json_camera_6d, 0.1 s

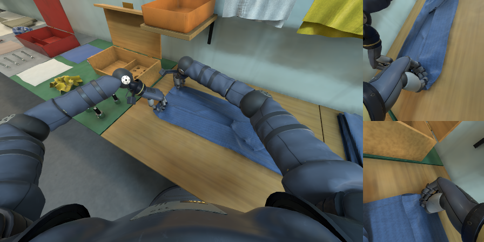R -23 -200 727, 0 58 82, -27 -79 56, 1, tips 16 43 121, 21 58 124, 4 61 124, -13 59 122, -28 61 109. L -118 -60 628, 0 58 82, -96 22 -16, 1, tips 16 -44 121, 21 -59 124, 4 -61 124, -12 -60 122, -27 -62 110. Base. Head -3 54. Camera 1292, 0 -58 -81
{"right": {"position": [-0.023, -0.200, 0.727], "rotation": [-0.964, 0.217, -0.155, -0.267, -0.787, 0.556], "gripper": 0.001, "thumb": [0.016, 0.043, 0.121], "index": [0.021, 0.058, 0.124], "middle": [0.004, 0.061, 0.124], "ring": [-0.013, 0.059, 0.122], "little": [-0.028, 0.061, 0.109]}, "left": {"position": [-0.118, -0.060, 0.628], "rotation": [0.271, 0.785, -0.557, -0.963, 0.221, -0.157], "gripper": 0.001, "thumb": [0.016, -0.044, 0.121], "index": [0.021, -0.059, 0.124], "middle": [0.004, -0.061, 0.124], "ring": [-0.012, -0.060, 0.122], "little": [-0.027, -0.062, 0.110]}, "base": [0.000, 0.000, 0.000], "head": [-0.049, 0.951]}

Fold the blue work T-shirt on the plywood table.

{"right": {"position": [-0.022, -0.198, 0.728], "rotation": [-0.964, 0.216, -0.154, -0.266, -0.784, 0.560], "gripper": 0.000, "thumb": [0.017, 0.048, 0.119], "index": [0.020, 0.053, 0.123], "middle": [0.004, 0.058, 0.123], "ring": [-0.013, 0.057, 0.121], "little": [-0.027, 0.059, 0.109]}, "left": {"position": [-0.117, -0.060, 0.631], "rotation": [0.271, 0.784, -0.559, -0.963, 0.219, -0.160], "gripper": 0.000, "thumb": [0.016, -0.048, 0.119], "index": [0.020, -0.055, 0.123], "middle": [0.004, -0.059, 0.124], "ring": [-0.012, -0.058, 0.122], "little": [-0.027, -0.060, 0.110]}, "base": [0.000, 0.000, 0.000], "head": [-0.048, 0.951]}
